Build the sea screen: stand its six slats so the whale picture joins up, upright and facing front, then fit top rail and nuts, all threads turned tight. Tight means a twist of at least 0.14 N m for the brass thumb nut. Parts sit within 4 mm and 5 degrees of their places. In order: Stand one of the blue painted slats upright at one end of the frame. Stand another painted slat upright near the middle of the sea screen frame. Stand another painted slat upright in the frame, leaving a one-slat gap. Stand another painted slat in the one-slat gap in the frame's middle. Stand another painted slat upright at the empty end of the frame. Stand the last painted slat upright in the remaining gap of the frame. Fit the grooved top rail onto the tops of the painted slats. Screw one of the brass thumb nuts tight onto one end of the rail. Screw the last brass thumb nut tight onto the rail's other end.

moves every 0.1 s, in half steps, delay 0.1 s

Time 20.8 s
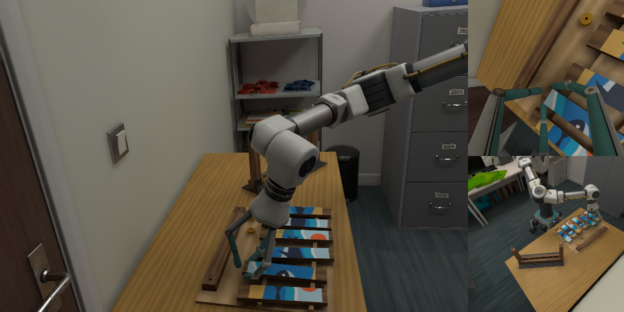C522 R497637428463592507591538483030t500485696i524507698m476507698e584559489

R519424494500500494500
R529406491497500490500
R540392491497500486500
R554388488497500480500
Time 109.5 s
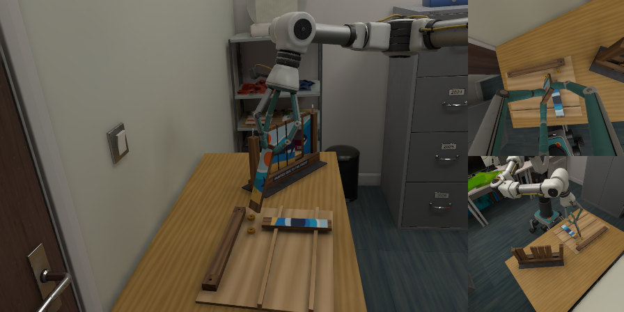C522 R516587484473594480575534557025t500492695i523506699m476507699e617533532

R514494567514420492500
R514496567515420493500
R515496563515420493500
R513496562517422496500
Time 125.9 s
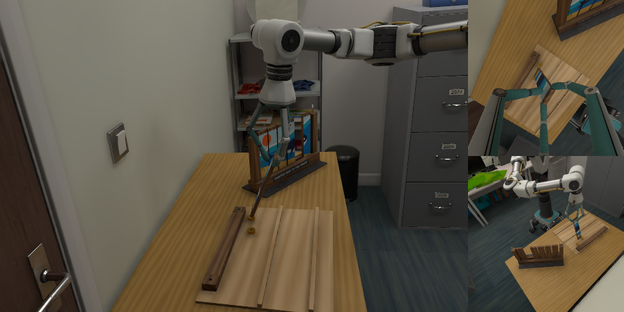C522 R518592477489599502598511485030t500486696i523507698m476507698e601535521

R520468567501444496500
R533480576501434496500
R544490583501426496500
R549496586502420494500
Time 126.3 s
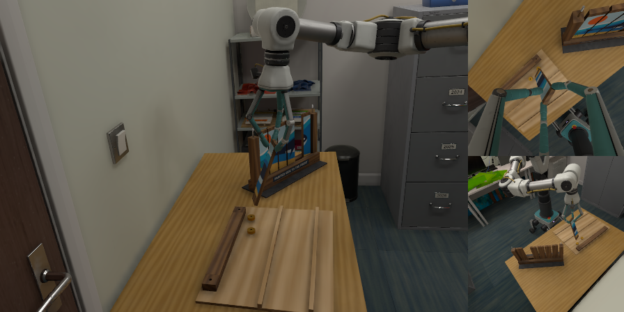C522 R520587488491600499598509515030t500486696i523507698m476507698e605532525

R551496587504418495500
R550498585505418493500
R550498585507420492500
R550498583510420491500
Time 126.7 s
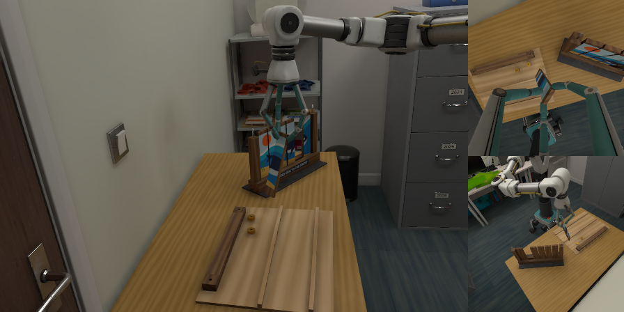C522 R528587502495600498583505556030t500486696i523507698m476507698e614530531

R551498581514420492500
R551496581514420492500
R551496581516420491500
R551496581518420492500
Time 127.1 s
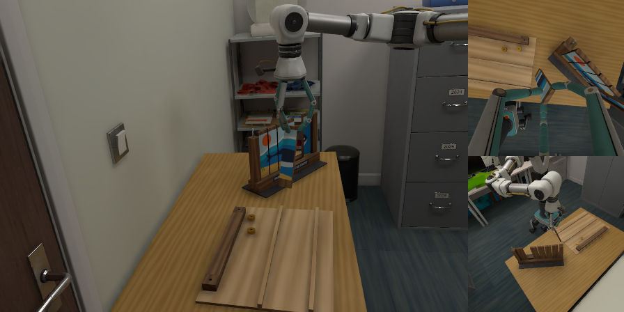C522 R536588516499600503551498586030t500486696i523507698m476507698e621528535

R552498579519422494500
R552498577520422497500
R554498578522422499500
R552498577523422500500
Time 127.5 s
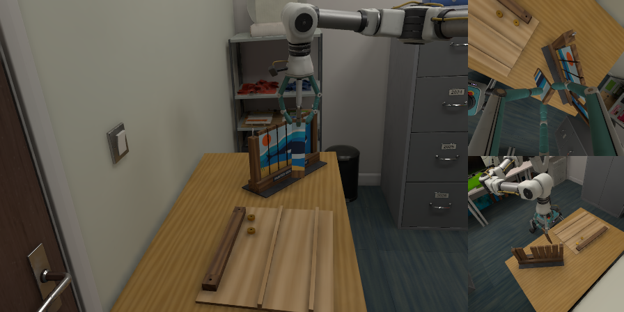C522 R544588529499599513510487599030t500486696i523507698m476507698e630526539

R554498578526424503500
R554498578528424506500
R554498578527426508500
R549498576525430507500
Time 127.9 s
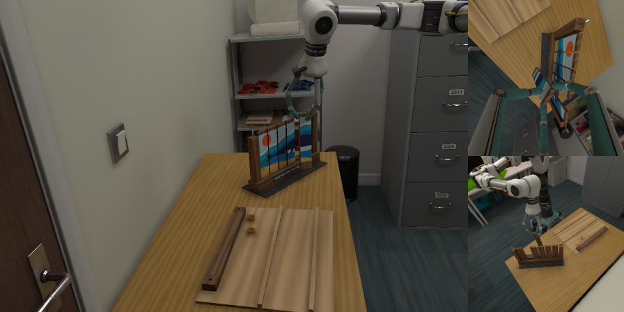C522 R551588543488596524470473591030t500486696i523507698m476507698e645522543

R534498575521438508500
R518500573517448506500
R498502568513462505500
R483504562509474503500
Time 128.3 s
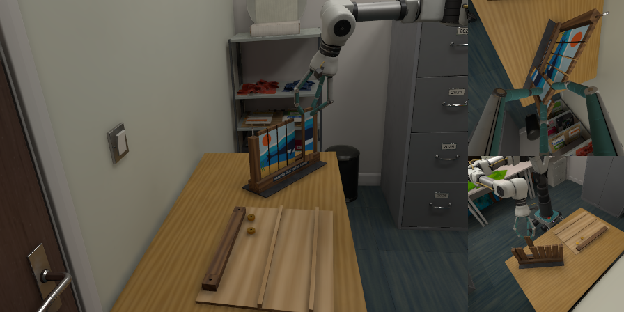C522 R555588556476593529443462573030t500486696i523507698m476507698e661516544

R474502552
R471500543
R479498528
R485498518
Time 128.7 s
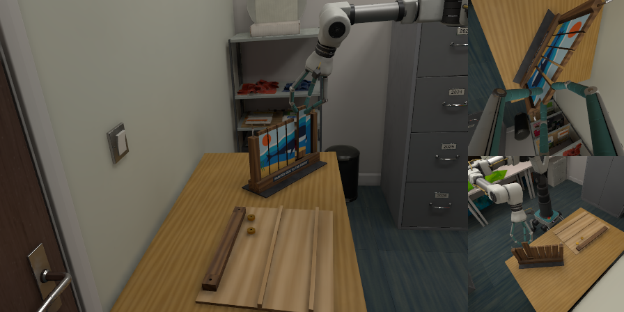C522 R551589564472592529438460567030t500486696i523507698m476507698e661516544

hold
hold
hold
hold
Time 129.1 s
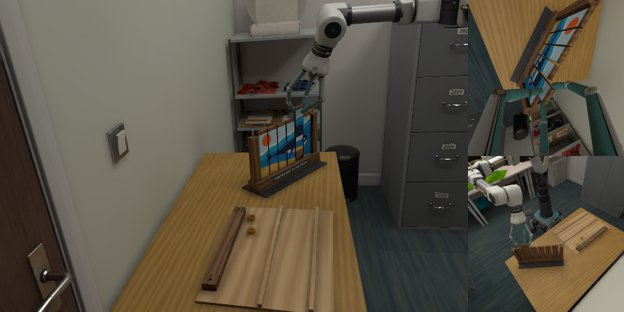C522 R549589566472591529438460567030t500486696i523507698m476507698e659517544

hold
hold
hold
hold
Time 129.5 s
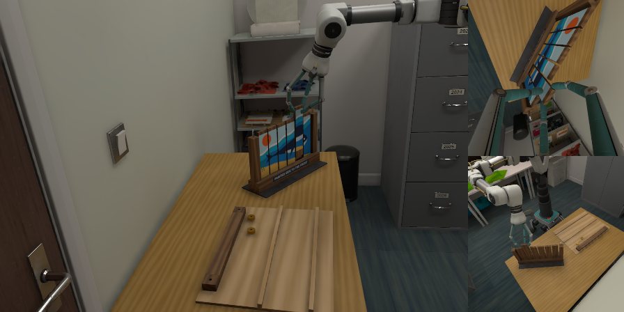C522 R549589566472591529438459567030t500486696i523507698m476507698e659517544

hold
hold
hold
hold
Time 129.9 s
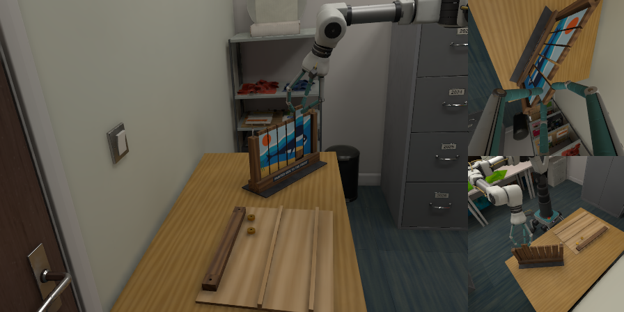C522 R549589566472591529438459567030t500486696i523507698m476507698e659517544

hold
hold
hold
hold
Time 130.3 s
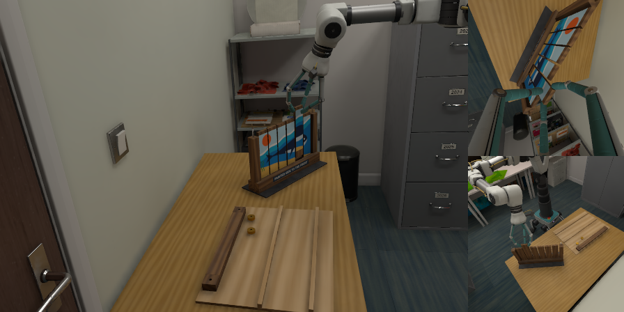C522 R549589566472591529438459567030t500486696i523507698m476507698e659517544

hold
hold
hold
hold
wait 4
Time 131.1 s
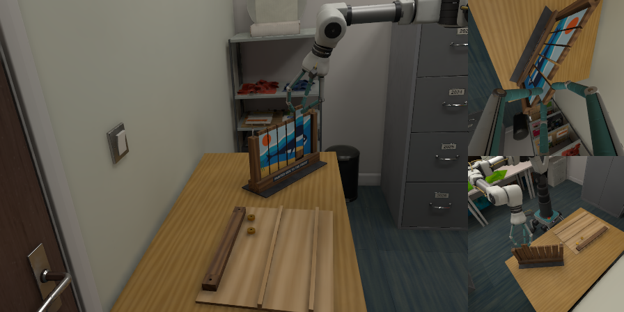C522 R549589566472591529438459567030t500486696i523507698m476507698e659517544

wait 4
R500498496
R499500497
R497502497501502498500
R499502497
R500504496
R501506496
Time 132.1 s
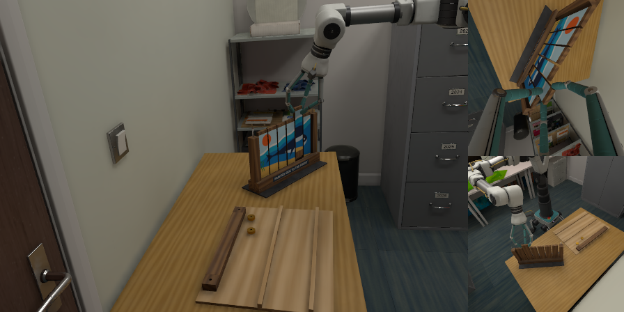C522 R549590566473592530438460567030t500486696i523507698m476507698e658517544

R501510496
R501512496
R501512496
R503508497
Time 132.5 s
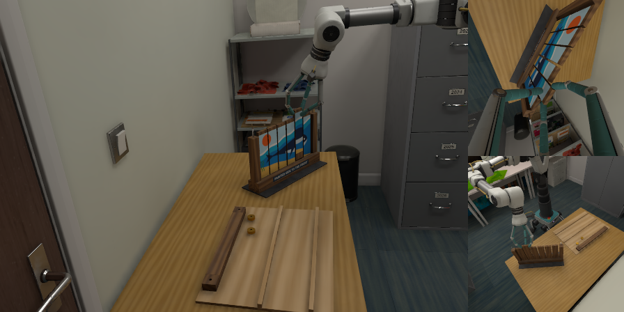C522 R549592566473592530438460567030t500486696i523507698m476507698e658518544

hold
hold
hold
R501496498
hold
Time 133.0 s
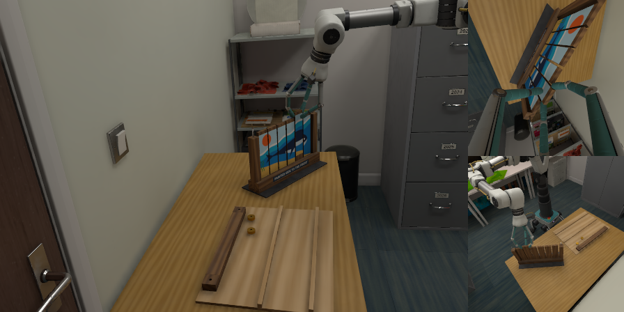C522 R549593566473592530438460567030t500486696i523507698m476507698e658518544

hold
R497500503
R493504508499502502500
R489508511
R493514508
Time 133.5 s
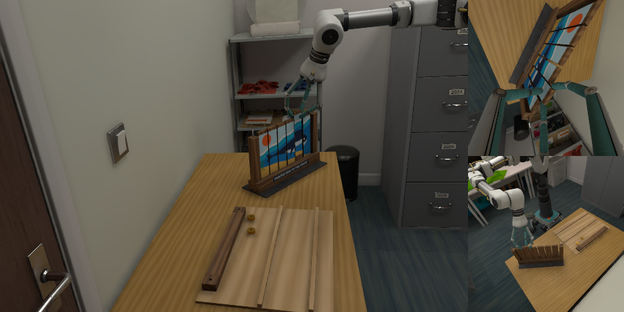C522 R548594567473592530439460568030t500486696i523507698m476508698e657518544

R497518503
R501522498i484497496
R504526495t500495501i490500498m511499498
R506528496t500486503i500506501m501504500
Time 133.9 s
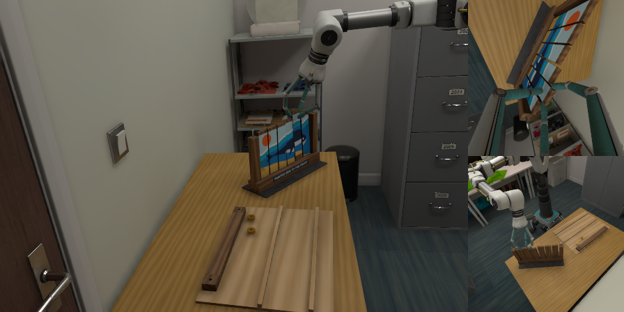C522 R547594568472591530440459568030t500486696i522508698m475510698e656519544

R505528498t500480504i508509502m495507502
R503528499t500485502i509507502m494506502
R499518502i507505501m493504502
R501494498t500498500i503502500m497501500
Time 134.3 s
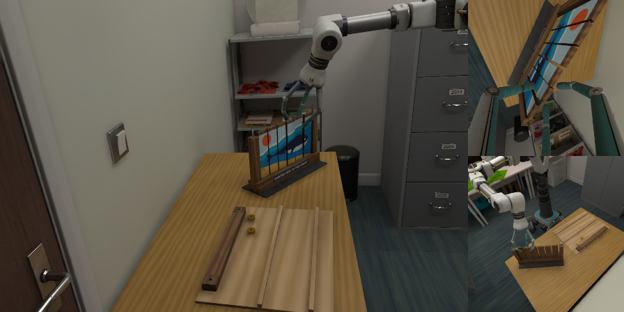C522 R547598568473591530439460568057t500465699i530517699m470518700e656519544

R503478497i501500500m499500500
R501470496i499499500m501499500
R501474498
Ri499500500
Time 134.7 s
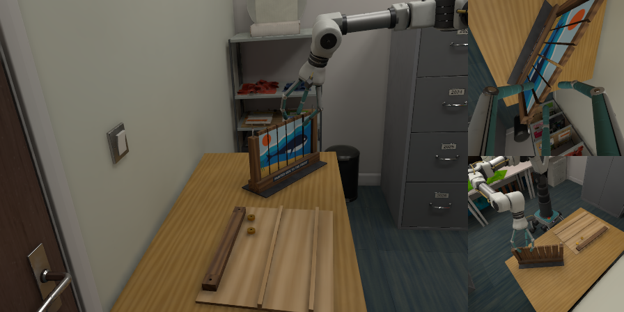C522 R547596568473592530439460568059t500464699i531518700m469518700e656519544

hold
hold
hold
hold
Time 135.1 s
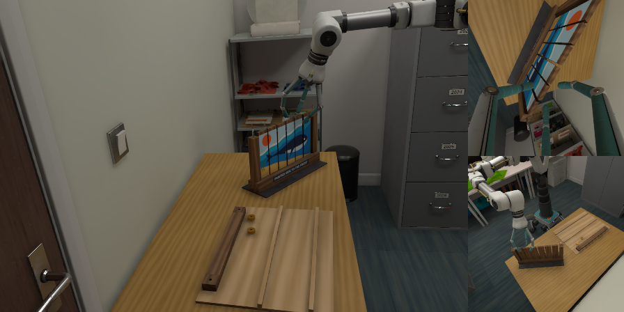C522 R547595568473592530439460568059t500464699i531518700m469518700e656519544

hold
hold
hold
hold
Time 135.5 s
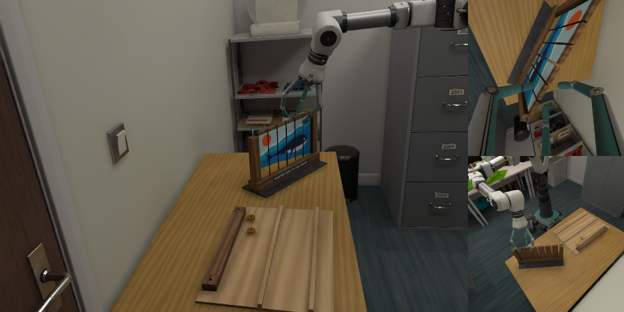C522 R547595568473592530439460568059t500464699i531518700m469518700e656519544

hold
hold
hold
hold
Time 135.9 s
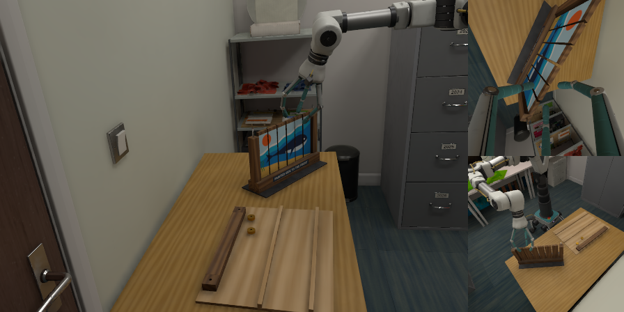C522 R547595568473592530439460568059t500464699i531518700m469518700e656519544

hold
hold
R505490493
R507482488t500497500i502501500m498502500
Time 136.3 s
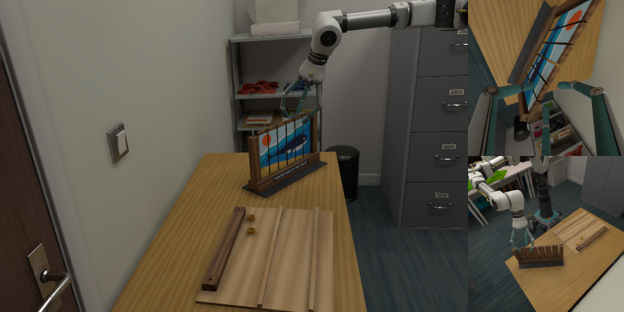C522 R547595568473592530439460568059t500464699i531518700m469518700e656519544

R504472472500504500500i503501500m497502500
R498468452498510499500
R484472428494520500500
R469480405491528501500
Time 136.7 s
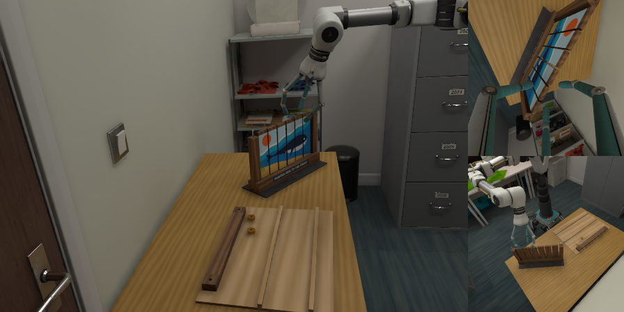C522 R547591563474592530441460570064t500461699i533519699m467520700e656518544

R454488389489536500500
R447496380487540500500e403532485
R440502375487542500500e389528478
R437504372487544500500e387530471
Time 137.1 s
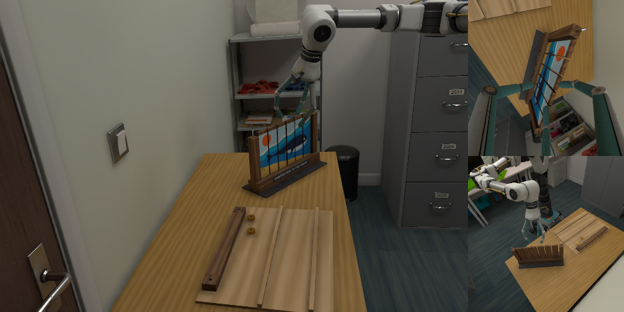C522 R540590546479594529456465583065t500461699i533519699m467520700e645522543

R437506372487544500500e382532462
R436512374487544500500e386532457
R435524376487544501500e388532452
R434534379487546501500
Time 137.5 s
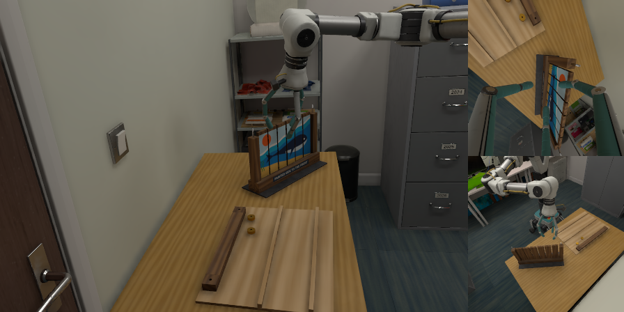C522 R530592526486596526477472593065t500461699i533519699m467520700e627527537

R432544383485546501500
R433552388485546501500
R432560389485546501500
R432562391487546501500
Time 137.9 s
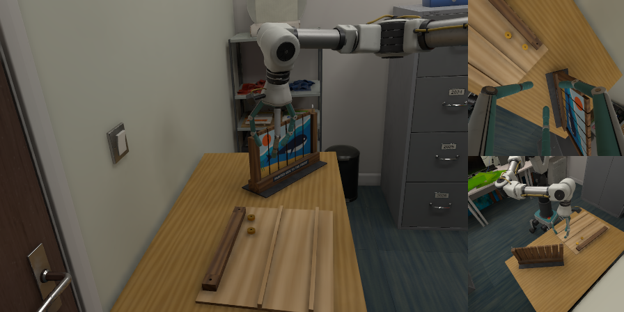C522 R520600508492598521502479598065t500461699i533519699m467520700e610532528

R429564393487546501500
R428562394487546501500
R426560396485546501500
R424558395487544501500
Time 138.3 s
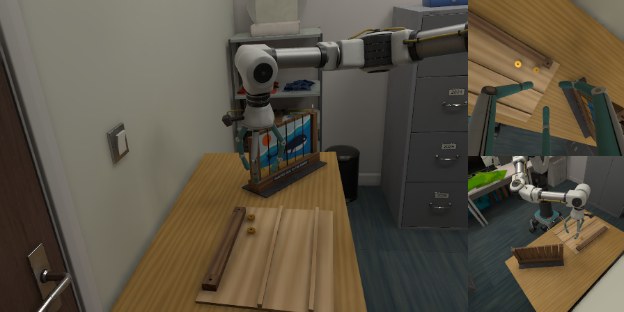C522 R508610491497599515527487595065t500461699i533519699m467520700e595539515

R423556397487544501500
R424556399487544501500
R427556403487544501500
R430558406486542503500
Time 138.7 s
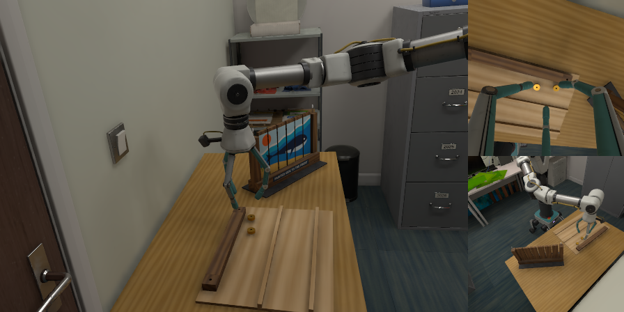C522 R496620474500600507549494587065t500461699i533519699m467520700e583543499

R439556418489536502500
R452552433490530503500
R468542454495520502500
R484530473
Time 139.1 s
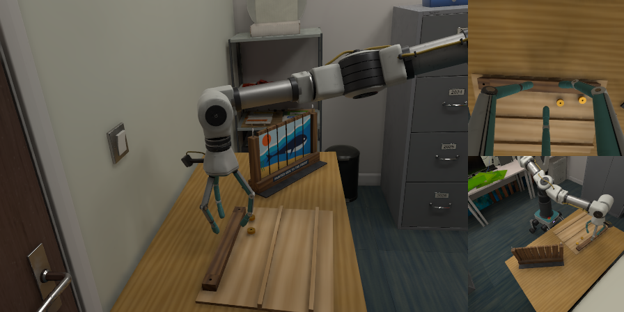C522 R486629461501600500565499576065t500461699i533519699m467520700e574545480

R494518487499506502500
hold
hold
hold
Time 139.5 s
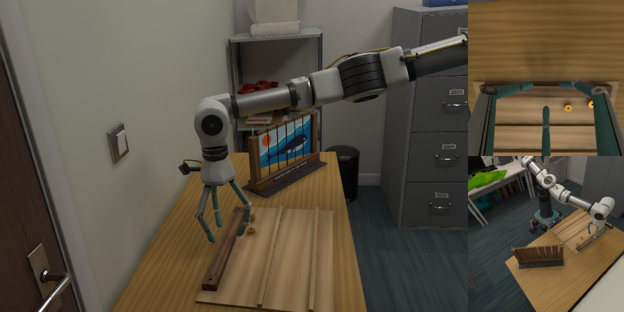C522 R484633459500600500568500573065t500461699i533519699m467520700e572546474

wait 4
R505494498
hold
hold
hold
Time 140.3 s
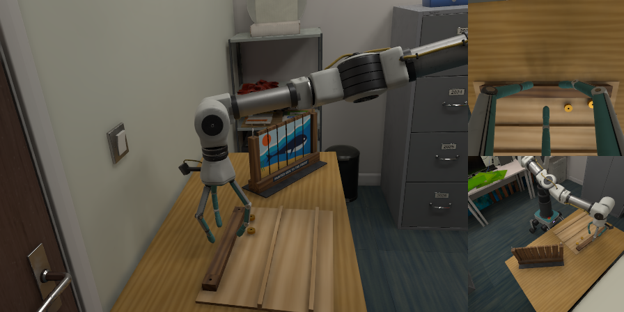C522 R484633459500600500568500573065t500461699i533519699m467520700e572546475

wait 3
R503500499
R503506499
R503516497
R503524497
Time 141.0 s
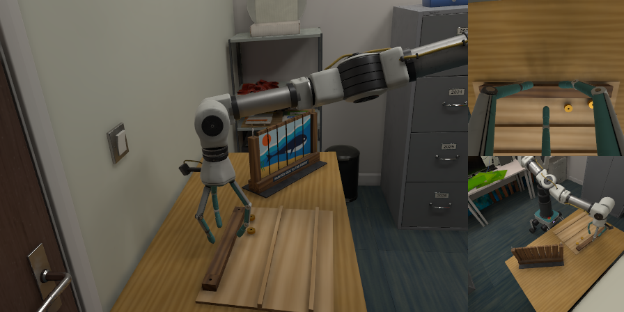C522 R484633459500600500568500573065t500461699i533519699m467520700e572546475

R503528497
R503528497
R503522497
R504516500502500501500
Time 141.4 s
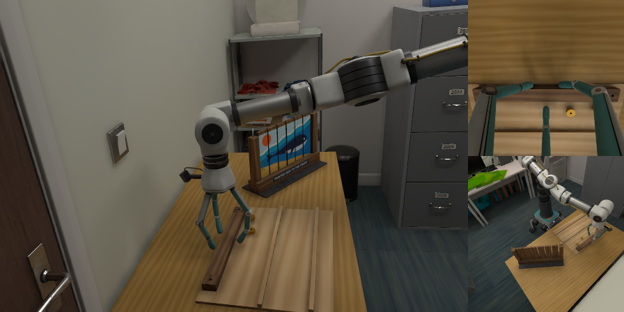C522 R484638459500600500568500573065t500461699i533519699m467520700e572547472

hold
hold
hold
Rt500503500i497499500m503498500
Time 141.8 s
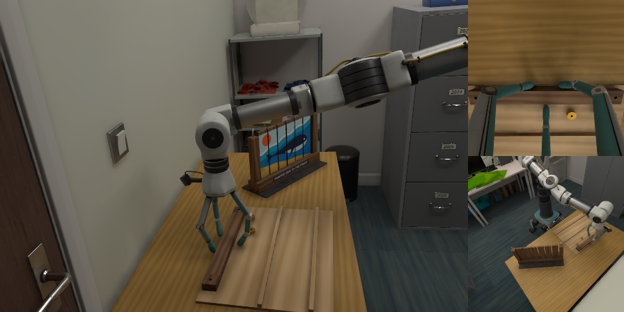C522 R484640459500600500568500573065t500461699i533519699m467520700e572548471

Rt500508500i493496500m507495500
Rt500512500i489494500m511494500
Rt500512500i489494500m511494500
Rt500512500i489494500m511494500
